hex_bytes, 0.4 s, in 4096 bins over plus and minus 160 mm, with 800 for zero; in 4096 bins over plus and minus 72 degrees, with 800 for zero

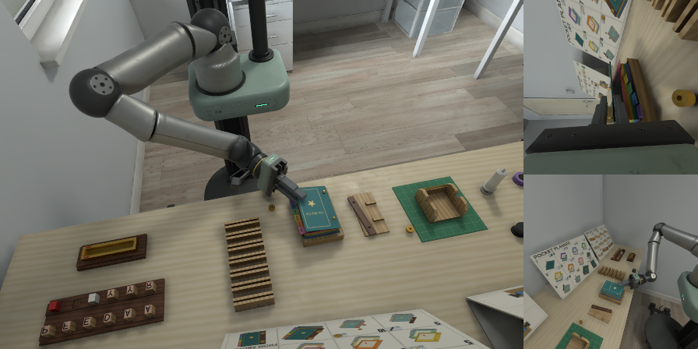R 47 647 432, 73 14 -67, -21 98 -3, 12. Base. Camera 717, -6 78 62, 100 8 0

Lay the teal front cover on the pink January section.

7F683A614800800800E3E800800800
